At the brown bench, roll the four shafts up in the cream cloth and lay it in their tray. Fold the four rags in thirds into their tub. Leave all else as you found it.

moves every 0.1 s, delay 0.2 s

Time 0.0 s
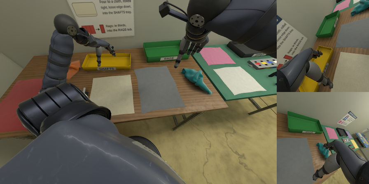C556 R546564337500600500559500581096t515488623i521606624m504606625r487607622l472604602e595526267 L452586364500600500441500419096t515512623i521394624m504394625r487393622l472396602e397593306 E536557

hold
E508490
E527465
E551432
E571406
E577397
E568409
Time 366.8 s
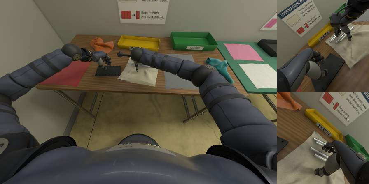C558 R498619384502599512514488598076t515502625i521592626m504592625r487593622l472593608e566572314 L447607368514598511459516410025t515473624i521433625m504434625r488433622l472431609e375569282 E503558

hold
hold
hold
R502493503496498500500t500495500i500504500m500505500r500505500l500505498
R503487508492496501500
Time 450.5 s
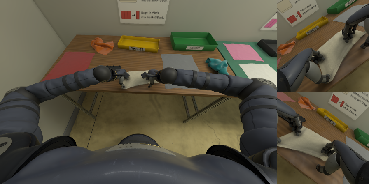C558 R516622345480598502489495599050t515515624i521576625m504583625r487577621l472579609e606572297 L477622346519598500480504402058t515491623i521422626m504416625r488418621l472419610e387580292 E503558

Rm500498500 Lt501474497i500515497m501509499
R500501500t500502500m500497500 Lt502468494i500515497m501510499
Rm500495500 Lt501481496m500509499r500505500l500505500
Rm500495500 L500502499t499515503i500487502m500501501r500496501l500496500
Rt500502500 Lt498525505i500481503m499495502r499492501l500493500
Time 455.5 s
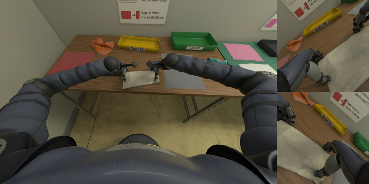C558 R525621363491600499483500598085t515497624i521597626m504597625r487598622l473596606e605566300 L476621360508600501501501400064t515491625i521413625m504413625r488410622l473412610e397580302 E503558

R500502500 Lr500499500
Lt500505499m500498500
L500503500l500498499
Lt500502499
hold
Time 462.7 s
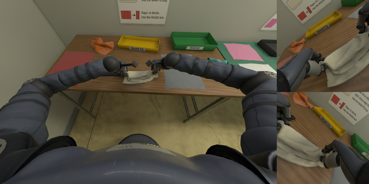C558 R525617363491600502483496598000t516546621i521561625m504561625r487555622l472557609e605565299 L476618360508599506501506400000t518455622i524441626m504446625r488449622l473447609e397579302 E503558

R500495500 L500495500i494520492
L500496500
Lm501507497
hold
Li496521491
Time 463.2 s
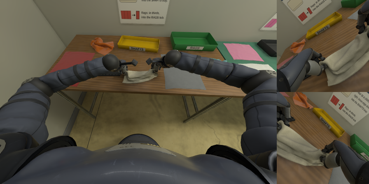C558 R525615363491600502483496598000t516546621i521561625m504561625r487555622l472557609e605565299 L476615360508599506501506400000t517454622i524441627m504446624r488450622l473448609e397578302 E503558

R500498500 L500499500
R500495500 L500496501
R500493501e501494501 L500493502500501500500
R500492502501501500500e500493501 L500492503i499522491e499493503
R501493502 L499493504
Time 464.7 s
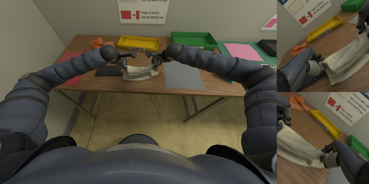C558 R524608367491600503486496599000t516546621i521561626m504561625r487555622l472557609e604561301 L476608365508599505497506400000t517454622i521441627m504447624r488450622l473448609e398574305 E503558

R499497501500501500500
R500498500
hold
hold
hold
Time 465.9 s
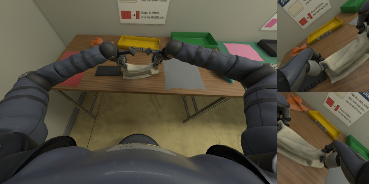C558 R524606368491600503488496599000t516546621i521561626m504561625r487555622l472557609e603560302 L476607367508600505495506400000t517454622i521441627m504447624r488450622l473448609e398573305 E503558

R499492506500501500500 L499492508
R499490507500502500500 L500490510500502500500
R500490507500502500500 L500491510
R500490507501502500500 L499491510500502500500
R500490507501502500500 L500490510
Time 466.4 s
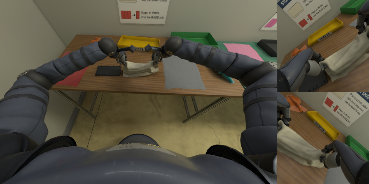C558 R524603371491600503490496599000t516546621i521561625m504561625r487555622l472557609e602558303 L476603371508600505493505400000t517454622i521441627m504447624r488450622l473448609e399571306 E503558

R499490506500502500500 L500490510500502500500
R499491507500502500500 L500491510
R500491508500502500500 L499491511501502500500
R500491509500502500500 L499490512501502500500
R499491509500502500500 L499490513500502500500
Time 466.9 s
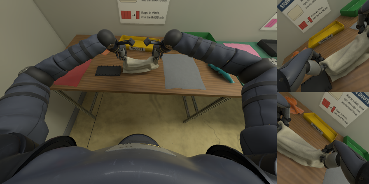C558 R524599374491600504493496600000t516546621i521561625m504561625r487555622l472557609e599557305 L476599376509600504490505401000t517454622i521441627m504447624r488450622l473448609e401569308 E503558

R499491509500502500500 L499491513500502499500
R499491509500503500500 L499491513500503499500
R499491509e493492504 L499491513500503500500e503491504
R499490509501502500500 L499491513
R500490510501503500500 L500491513501502500500
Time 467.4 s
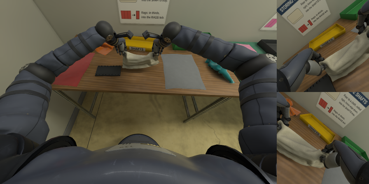C558 R523594380491600503497496600000t516546621i521561625m504561625r487555622l472557609e595554308 L475594384509599504485505401000t517454622i521441627m504447624r488450622l473448609e403566311 E503558

R499491509500503500500 L500491513500502500500
R499491509500502500500 L499491513500502500500
R499493510500502500500 L499492514500502500500
R499494510500502500500 L499494514501502500500
R500494511501502500500 L499495514501502500500
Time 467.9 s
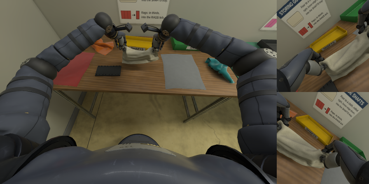C558 R523590386491600504502496600000t516546621i521561625m504561625r487555622l472557609e591551310 L475590392509600503481505402000t517454622i521441627m504447624r488450622l473448609e407563313 E503558

R500494511501502500500 L499495514500502500500
R499495510500502500500 L500494514500502500500
R499495510500502500500 L499494514501502500500
R499495511500502500500 L499495513
R499495511500502500500 L499495513500502500500
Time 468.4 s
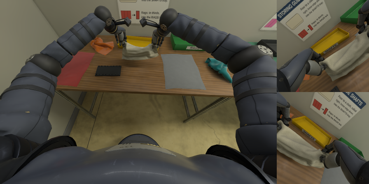C558 R522587391491600504506496600000t516546621i521561625m504561625r487555622l472557609e587550312 L474588399509600503478505403000t517454622i521441627m504447624r488450622l473448609e412561316 E503558

R499495511501502500500 L500495514
R499495510501502500500 L500495513500502500500
L500496508
R500498501
hold
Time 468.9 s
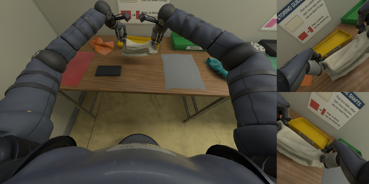C558 R522586397491600505509496600000t516546621i521561625m504561625r487555622l472557609e582549313 L474586406509600503474505403000t517454622i521441627m504447624r488450622l473448609e417559318 E503558

hold
hold
hold
hold
hold
hold
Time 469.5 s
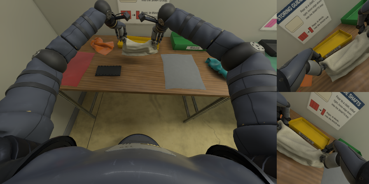C558 R522586397492600505509496600000t516546621i521561625m504561625r487555622l472557609e582549314 L474586406509600503475505403000t517454622i521441627m504447624r488450622l473448609e417559318 E503558

hold
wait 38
B506500500
B517500500
B531500500
B542500501
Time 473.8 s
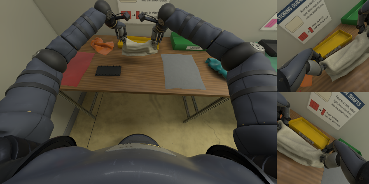C558 R522585397492599506509495600000t516546621i521561625m504561625r487555622l472557609e582549316 L474585407509600503475506403000t517454622i521441627m504447624r488450622l473448609e417559321 E503558

B551500501
B557500501
B559500501
B557500501
B552500501
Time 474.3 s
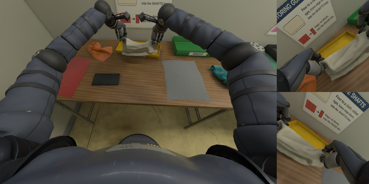C558 R522586397492600505509496600000t516546621i521561625m504561625r487555622l472557609e582549317 L474586406509600503475505403000t517454622i521441627m504447624r488450622l473448609e417559321 E503558

B545500500
B535500500
B522500500
hold
hold
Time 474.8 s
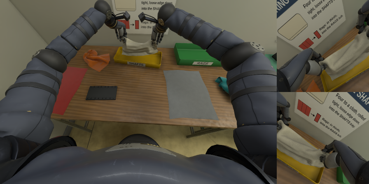C558 R522586397492600505509496600000t516546621i521561625m504561625r487555622l472557609e582549312 L474587406509600503475505403000t517454622i521441627m504447624r488450622l473448609e417559317 E503558

R500495494
hold
hold
hold
hold
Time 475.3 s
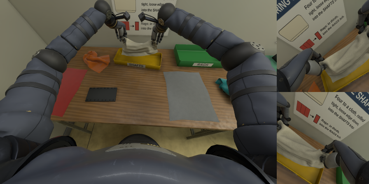C558 R522585397492599505509495600000t516546621i521561625m504561625r487555622l472557609e582549314 L474586406509600503475505403000t517454622i521441627m504447624r488450622l473448609e417559319 E503558

hold
hold
hold
hold
hold
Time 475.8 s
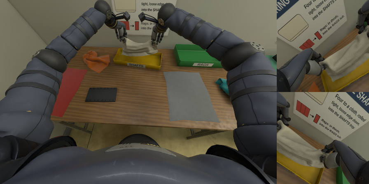C558 R522585397492600505509495600000t516546621i521561625m504561625r487555622l472557609e582549314 L474586406509600503475505403000t517454622i521441627m504447624r488450622l473448609e417559318 E503558

L500499499
hold
hold
hold
hold
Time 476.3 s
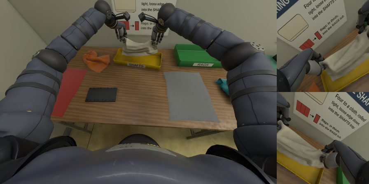C558 R522586397492600505509496600000t516546621i521561625m504561625r487555622l472557609e582549314 L474586406509600503475505403000t517454622i521441627m504447624r488450622l473448609e417559318 E503558

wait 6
E500494
E500476
E500457
E500449
E500462
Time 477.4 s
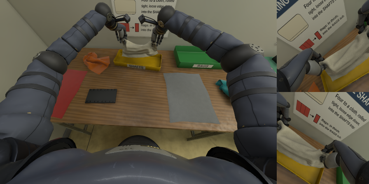C555 R522586396492600505509496600000t516546621i521561625m504561625r487555622l472557609e582550313 L474587405509600503474505403000t517454622i521441627m504447624r488450622l473448609e417560317 E503555

hold
hold
hold
hold
hold
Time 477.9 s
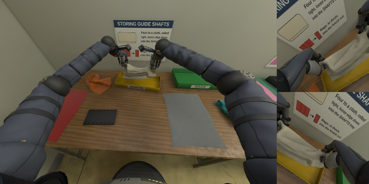C546 R523589394492600505509496599000t516546621i521561625m504561625r487555622l472557609e582553310 L475590403509600503474505404000t517454622i521441627m504447624r488450622l473448609e418563316 E503546

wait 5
R501502506 L501501506
R502505513 L502504513
R502507517 L503506517
R502507517 L502506517
R501506515 L502505516
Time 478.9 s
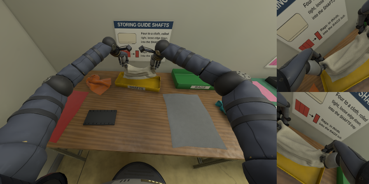C546 R523591399492600505509496600000t516546621i521561625m504561625r487555622l472557609e579554311 L475592408509600503474505404000t517454622i521441627m504447624r488450622l473448609e422562317 E503546

R501506514 L502504515501501499500
R502508512 L502506512
R502510510 L502509509
R502510508 L502511508
R501510507 L502511508
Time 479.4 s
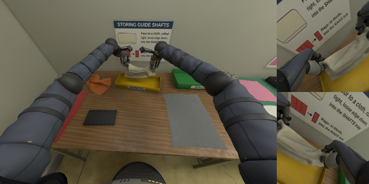C546 R524596406492600505509496600000t516546621i521561625m504561625r487555622l472557609e573556313 L477596415510599503473506404000t517454622i521441627m504447624r488450622l473448609e432561319 E503546

R501511507 L501510508
R502511507 L502510507
R501510504 L501509503
R500509500 L500509499
R499509497 L499509497
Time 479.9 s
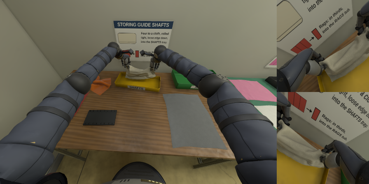C546 R525602410491600505509496600000t516546621i521561625m504561625r487555622l472557609e569559313 L477602419510599503473506404000t517454622i521441627m504447624r488450622l473448609e439562320 E503546

R500508496 L499509496
R500507495 L499508496
R500505495 L499505495
R499503494 L499503494
R499503494 L498503494
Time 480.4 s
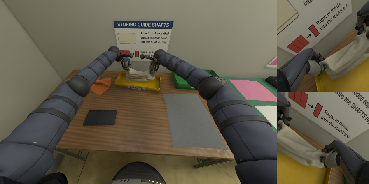C546 R524607408492600505509496599000t516546621i521561625m504561625r487555622l472557609e570562313 L477607418510599503473506404000t517454622i521441627m504447624r488450622l473448609e435566319 E503546

R499503494 L498503494
R499502494e505497500 L499502493
R499501493e506498499 L499501493
R499500493e505499500 L498501493
R499501493 L499501494
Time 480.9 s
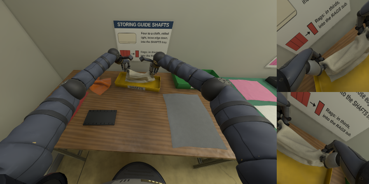C546 R524609405492600505509495599000t516546621i521561625m504561625r487555622l472557609e573562312 L476609414510599503473506404000t517454622i521441627m504447624r488450622l473448609e430569318 E503546

R499501493 L498502494
R499501494 L499501494
R499502494 L499501493
R499501496
hold
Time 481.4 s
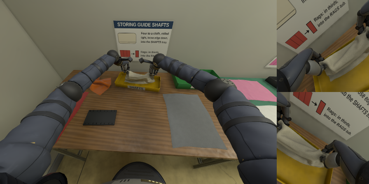C546 R523610402492600505509495599000t516546621i521561625m504561625r487555622l472557609e576563311 L476610411510599503473506404000t517454622i521441627m504447624r488450622l473448609e426571316 E503546

hold
hold
hold
R500498499
hold
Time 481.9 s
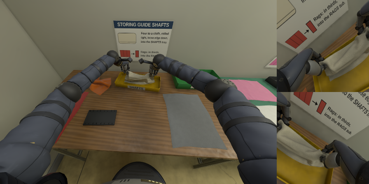C546 R523610402492600505509496599000t516546621i521561625m504561625r487555622l472557609e576563311 L476610411510599503473506404000t517454622i521441627m504447624r488450622l473448609e426571316 E503546

R500498499 L500498499
hold
hold
hold
R501498499
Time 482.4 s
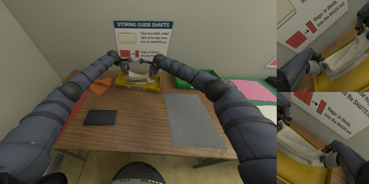C546 R523610401492600505509496599000t516546621i521561625m504561625r487555622l472557609e576563311 L476610411510599503473506404000t517454622i521441627m504447624r488450622l473448609e425571316 E503546

R501496499503500499500 L499497499504500500500e491499498
R500494498507500498500 L499494499507500499500
R499493498509500498500 L499492498509500498500
R499493497510500499500 L500493497509500497500
R500493498510500498500 L499493498509500498500
R500494498509500498500 L499494498509500498500
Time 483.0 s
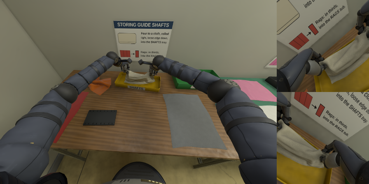C546 R523608402494599515509485599000t516546621i521561625m504561625r487555622l472557609e580563310 L476608411512598513474516405000t517454622i521441627m504447624r488450622l473448609e419573314 E503546

R500494500509500498500 L500494499510500498500
R501495501509500499500t503521489 L500496501509500498500
R500495501509500499500 L501495502509500498500
R501496501509500498500 L501495502509500498500
R501496501509500498500 L500496501510500498500
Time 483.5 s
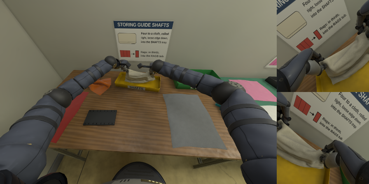C546 R523605402497595532508468595000t516547621i521561626m504561625r487555622l472557609e584565309 L476605412515594530475533409000t517454622i521441627m504447624r488450622l473448609e414577311 E503546

R500496501510500498500e503502499 L500495501510500498500
R500496501510500498500 L500496501509500498500
R500495502509500498500 L501496501508500498500
L500498501506500499500e497503497
R500498500502500500500m500491496 L500498500t502476487
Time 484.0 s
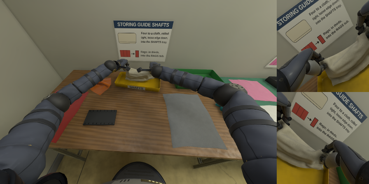C546 R523603404500588548507452588000t516547621i521561626m504561625r487555622l472557609e585566308 L476602413518587545476548416000t517454622i521441627m504447624r488450622l473448609e411581308 E503546

R500499499
hold
hold
hold
hold
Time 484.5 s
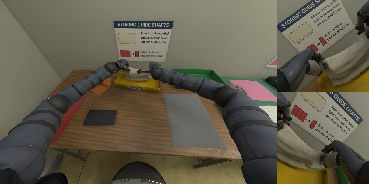C546 R523603404501586550506450586000t516547621i521561626m504561625r487555622l472557609e585567308 L476602414519585548476552418000t517454622i521440627m504447624r488450622l473448609e411582308 E503546

hold
hold
hold
hold
hold
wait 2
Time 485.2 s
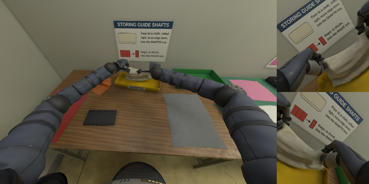C546 R523603404501586550506450586000t516547621i521561626m504561625r487555622l472557609e585567308 L476602414519585548476552418000t517454622i521440627m504447624r488450622l473448609e411582308 E503546

hold
R501500502501500500500 L501500502501500499500
R501502504502500500500 L501502504502500499500
R501504505502500499500 L501504505
R501505503502500499500 L501504504502500500500
R500505500 L500505500
R500506496 L499506495
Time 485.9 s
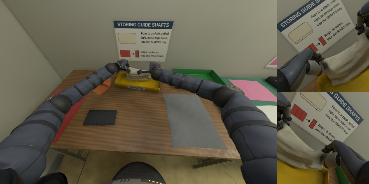C546 R524604406502585553506447585000t516547621i521561626m504561625r487555622l472557609e584568308 L477604416519584550476554419000t517454622i521440627m504447624r488450622l473448609e412583308 E503546

R499504493 L498503493
R499501491 L498501492
R498500490 L498501491
R498500490 L498501490
R498501491 L498500491
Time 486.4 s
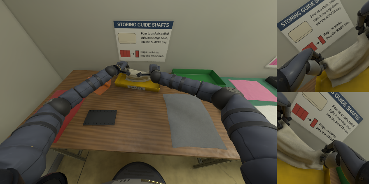C546 R523606404502585553506447585000t516547621i521561626m504561625r487555622l472557609e585570307 L476606413520584551477554419000t517454622i521440627m504447624r488450622l473448609e411585307 E503546

R499501491 L498500491
R499501491 L498500491
R499500492e503498499 L498500492
R499499495 L499500495
hold
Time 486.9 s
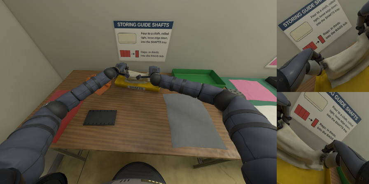C546 R523607399502585553506447585000t516547621i521561626m504561625r487555622l472557609e587571306 L475607409519584551476554419000t517454622i521440627m504447624r488450622l473448609e408587304 E503546

hold
hold
R500499499
hold
hold
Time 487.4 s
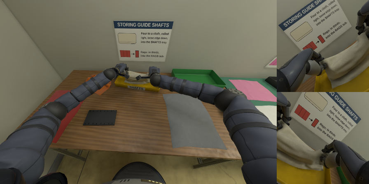C546 R522607398502585553506447585000t516547621i521561626m504561625r487555622l472557609e587570306 L475607408519584551476554419000t517454622i521440627m504447624r488450622l473448609e407588303 E503546

hold
hold
R500492501 L501492501
R501485503 L501485503
R501482504 L501482504
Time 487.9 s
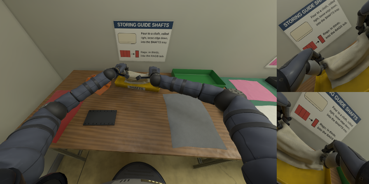C546 R522607398502585553506447585000t516547621i521561626m504561625r487555622l472557609e587570306 L475606408519584551476554419000t517454622i521440627m504447624r488450622l473448609e407587304 E503546

R501483504 L501483504
R501485507 L501485506
R502488509 L502487509
R502490510 L502489511
R503489511 L503489511
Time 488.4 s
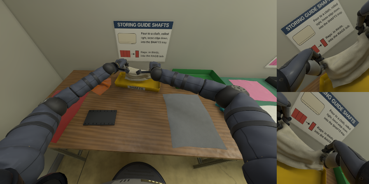C546 R523599402502585553506447585000t516547621i521561626m504561625r487555622l472557609e587566308 L476598412519584551476554419000t517454622i521440627m504447624r488450622l473448609e409582307 E503546

R503488511e496492503 L502489510
R502489511e497491502 L502490510
R502493512e494495503 L502493513
R503497515501500500500e492499503 L503497516
R504499517e491500503 L504499517
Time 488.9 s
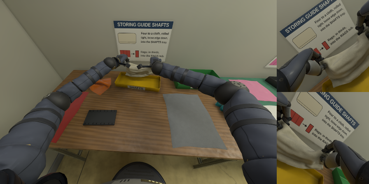C546 R524594409502585553506447585000t516547621i521561626m504561625r487555622l472557609e584563309 L477594418519584551476554419000t517454622i521440627m504447624r488450622l473448609e414578311 E503546

R504499518e490497504 L504499517
R504498517 L504498517
R504499516 L503498516
R503501512 L502501513
R502505509 L502505509
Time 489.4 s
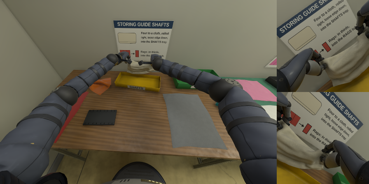C546 R526593418502585553506447584000t516547621i521561626m504561625r487555622l472557609e578562311 L479593428520584551476554419000t517454622i521440627m504447624r488450622l473448609e423573315 E503546

R501507507 L502506507
R502507506 L501507507
R501508504 L501508504
R500509501 L500509501
R500509499 L500509499
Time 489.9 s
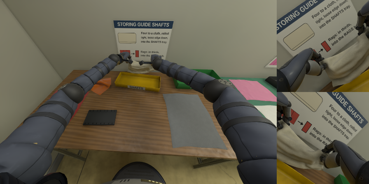C546 R527598422502585553506447584000t516547621i521561626m504561625r487555622l472557609e575564312 L480597432519584551476554419000t517454622i521440627m504447624r488450622l473448609e428573316 E503546

R501508499 L500508499
R501505499 L500505499
R500501499
hold
hold
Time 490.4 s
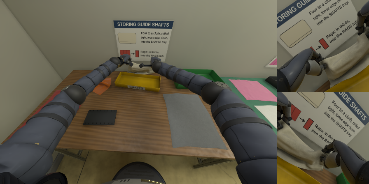C546 R527601422502585553506447584000t516547621i521561626m504561625r487555622l472557609e574566311 L480601432519584551476554419000t517454622i521440627m504447624r488450622l473448609e429575316 E503546

hold
hold
hold
hold
R501498502 L500498502501500500500
R501498505501500500500 L501497505502500499500
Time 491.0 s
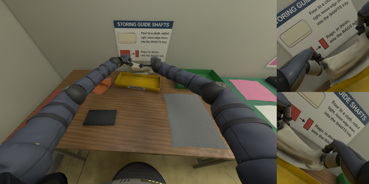C546 R527601422502585553506447584000t516547621i521561626m504561625r487555622l472557609e574566311 L480601432519584551476554419000t517454622i521440627m504447624r488450622l473448609e429575316 E503546

R501497507502500500500 L502497507
R502498507502500500500 L501498507502500500500
R502497506502500500500 L502497506
R501498505 L501498505501500500500
R500501502 L501500503
